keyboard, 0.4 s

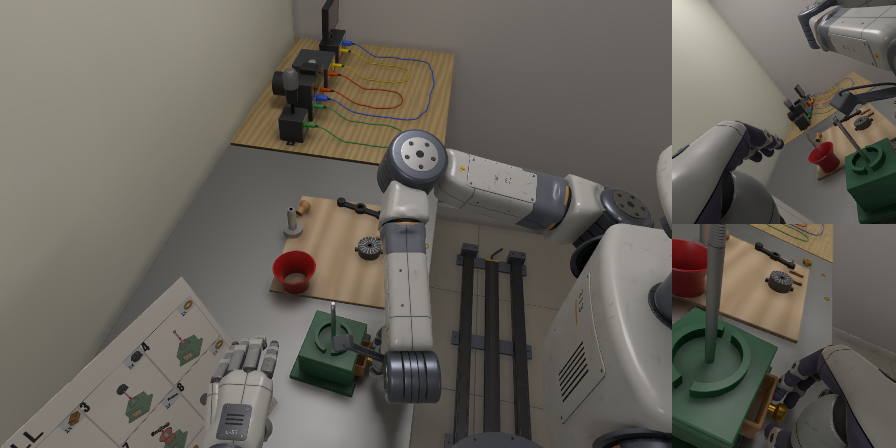R 72 796 421, -25 96 9, 32 0 95, 22, tips 15 29 124, 23 66 126, 6 66 125, -10 40 66, -21 39 59. L -97 630 290, 3 82 57, -5 58 -82, 96, tips 15 12 123, 21 -106 124, 4 -106 125, -13 -107 122, -28 -104 102. Base. Camera 835, 0 72 69, 100 0 0

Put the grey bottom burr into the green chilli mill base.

R> a12 w4 z5 middle 0 -1 0
